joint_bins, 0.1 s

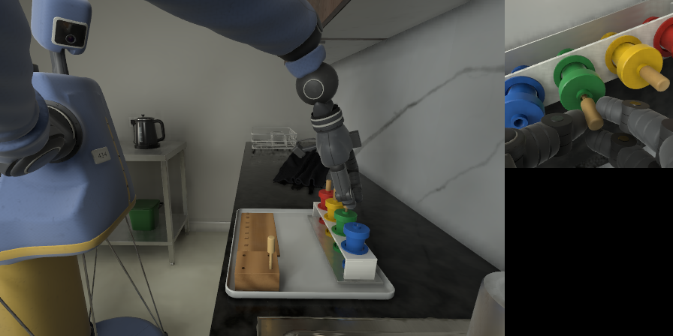R joints 133 52 -123 114 -64 7 88, 796 -316 1006, 40 11 -91, 41 87 28, 2, tips 0 -12 176, 15 16 179, -15 8 176. Torso joints 530. Base. Camera 525 -839 1219, 9 96 -26, 100 -9 1

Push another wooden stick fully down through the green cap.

128 128 128 128 128 128 128 0 128 128 128 128 128 128 128 128 128 128 128 128 128
